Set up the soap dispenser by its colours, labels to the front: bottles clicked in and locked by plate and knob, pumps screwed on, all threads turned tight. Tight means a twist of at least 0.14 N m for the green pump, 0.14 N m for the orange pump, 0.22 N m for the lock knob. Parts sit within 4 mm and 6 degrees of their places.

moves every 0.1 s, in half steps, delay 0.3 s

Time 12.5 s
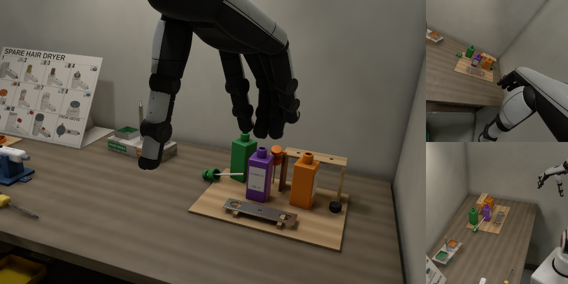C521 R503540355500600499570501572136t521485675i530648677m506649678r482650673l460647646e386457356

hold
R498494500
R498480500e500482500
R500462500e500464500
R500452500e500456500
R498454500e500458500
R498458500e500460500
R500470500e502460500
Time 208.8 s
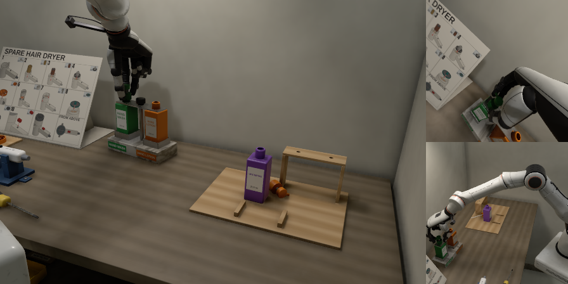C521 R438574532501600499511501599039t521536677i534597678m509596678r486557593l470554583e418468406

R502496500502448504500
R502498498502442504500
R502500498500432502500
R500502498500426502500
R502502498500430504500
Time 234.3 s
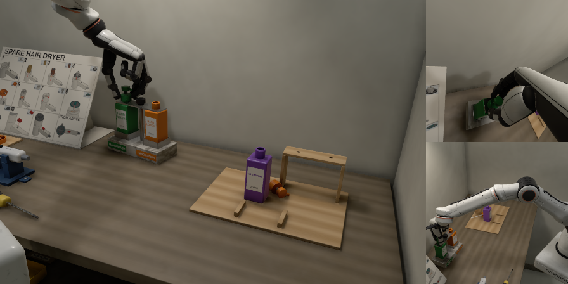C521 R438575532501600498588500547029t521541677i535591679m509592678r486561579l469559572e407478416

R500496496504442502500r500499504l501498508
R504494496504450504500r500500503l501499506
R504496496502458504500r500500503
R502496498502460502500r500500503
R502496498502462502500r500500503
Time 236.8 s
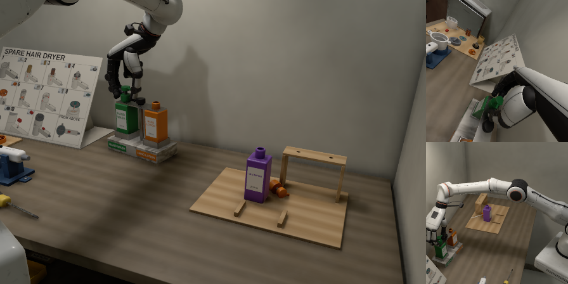C521 R439576532500600500417500556034t521539677i534594678m509595678r486557593l470556584e434495422

Ri500494500m500499500
Rt501506498i500498499m500498499
Rt501514497i499496498m500496498r500501496l500500497
Rt501516496i499496498m500495498r500500496l501500496
Rt501512497r500500496
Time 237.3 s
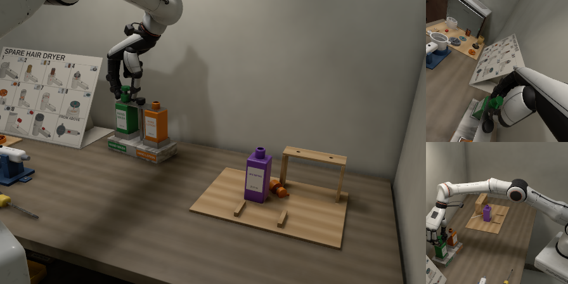C521 R439576532500600500417500556028t521540677i534588679m509590678r486557593l470556584e434495422

Ri499494499r500500496l501501496
Ri499494498r500500496
R500496498498502498500t501511497r499501496l500501497
Rt501512497m500494498r499501496l500501497
R500496496500502500500r500501496l500501497
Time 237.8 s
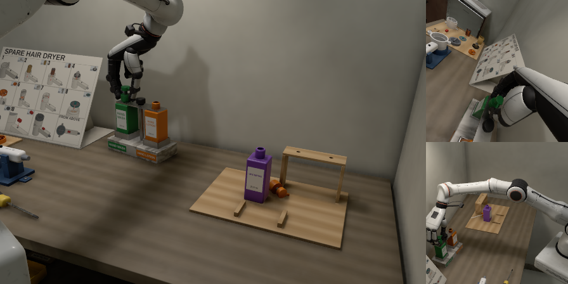C521 R439576532500600500417500556024t521544676i534589678m509589678r486557587l470557579e434495422

Rt501513496i499493498m500494497r500501496l500501497
R500496498500502498500t501514496m500493497l500501497
R498494498500504498500r499502498l500501498
R498494496500512498500t501515496i498492498
R500494496500534500500r499502499
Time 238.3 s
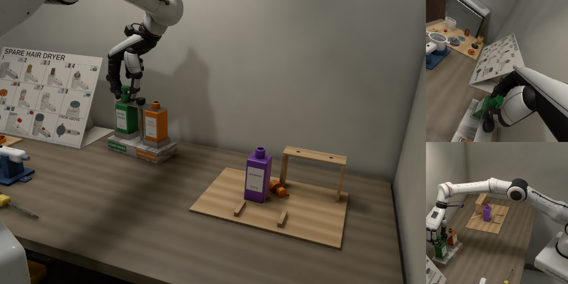C521 R439577532499600500418500557024t522544676i534589678m509589677r486558581l469558574e434494422

R500494496500556500500r500502499
R498494496500568498500
R498494496500574498500
R498494498500566498500
R500494498500558496500
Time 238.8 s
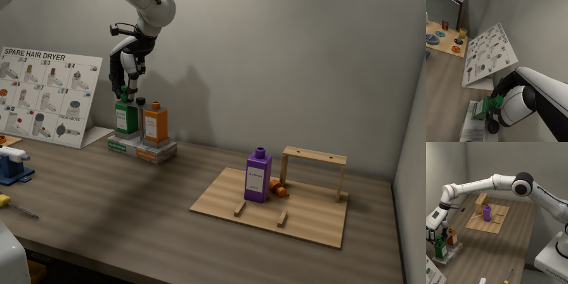C521 R439577532499600499440500580023t522544676i534589678m509589677r486561579l469559572e431484417

R500496496500552496500
R500496496500546496500
R500494498500542496500
R500496498498538498500
R500496498498536498500
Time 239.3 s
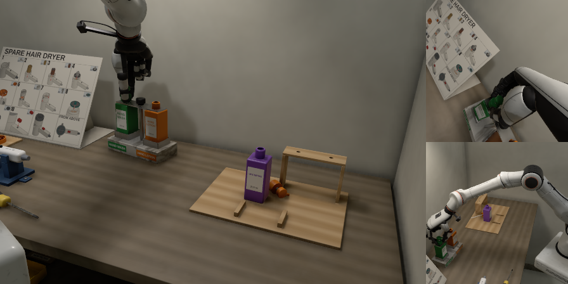C521 R438577532499600500493500600024t521544676i534589678m509589677r486561579l469559572e423471408

R500496498498536498500
R500496498498536498500
R500496498498540498500
R500496498498544496500t505515497i499493498m499492497
R502496498496550496500
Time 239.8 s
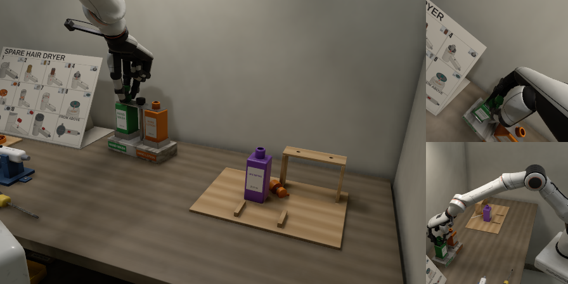C521 R438576532499600500528500596024t519544676i534588678m509590677r486561579l469559572e418468406

R502496498496554498500
R502496498498554498500
R502494496498548498500
R502496496498530498500
R502496496498512498500
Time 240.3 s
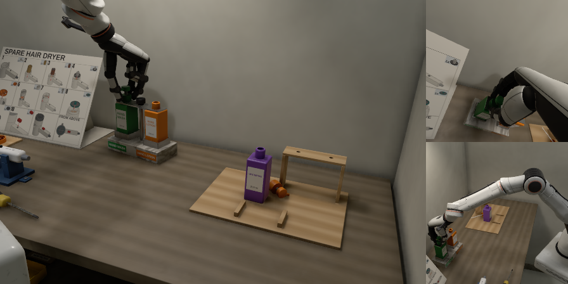C521 R438576532499600501567500574023t520545676i534588678m509590677r486561579l469559572e412469408

Rt507515496
hold
hold
R502496496500508500500t508515496i498494498m500491497
R502496496500516500500t508516496
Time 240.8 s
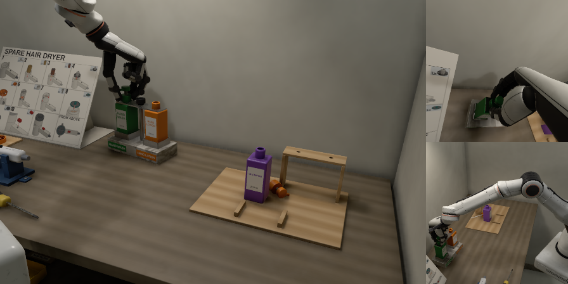C521 R438576532500600500579500561022t519545676i534587678m509590677r486561579l469559572e409472412

R502496496498520500500i498493498
R502496496498518500500
R502496496500512500500t508516495
hold
hold
